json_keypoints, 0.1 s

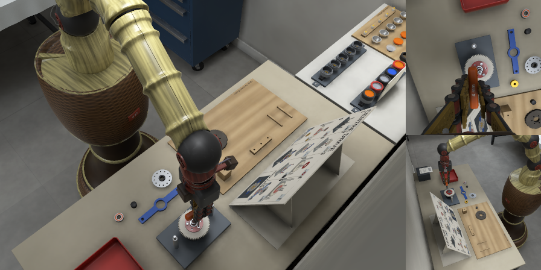R 696 -233 198, 0 0 -100, -95 32 0, 14. Base. Camera 908 -507 1039, -34 45 -83, 79 61 1
{"arm": {"points": [696.4, -232.5, 318.2, 712.7, -238.3, 198.2, 680.0, -227.3, 198.2]}, "base": [0.0, 0.0, 0.000]}

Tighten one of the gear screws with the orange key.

{"arm": {"points": [696.1, -232.9, 317.4, 702.6, -240.5, 197.4, 689.1, -225.5, 197.4]}, "base": [0.0, -0.1, 0.000]}
